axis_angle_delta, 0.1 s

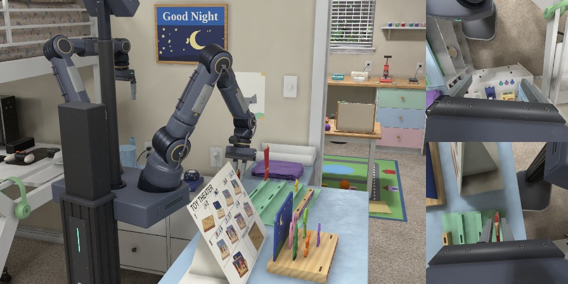R 262 -366 161, -29 -4 -95, -14 99 0, 18. L 351 274 411, 0 0 -100, 0 100 0, 110. Base. Camera -1258 -1175 789, 82 50 -27, 52 -86 0

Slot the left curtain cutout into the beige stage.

right position: 0.0 0.0 0.0; rotation: 0.29 0.96 -0.03 0.1; gripper: 0.0
left position: 0.0 0.0 0.0
base: 0.0 0.0 0.0
